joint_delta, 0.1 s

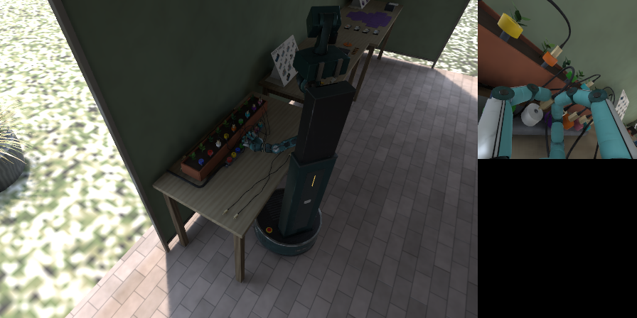R joints -75 -23 86 -134 -25 -142, 309 249 903, 95 30 1, 29 -92 24, 6, tips 0 -19 137, 4 2 135, -8 5 135. Torso joints 762. Base. Camera -1005 710 2154, 65 -20 -73, -31 -95 -1

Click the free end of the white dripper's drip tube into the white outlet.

R498508476480488523508t500527480i478487474m523487474 B500500500
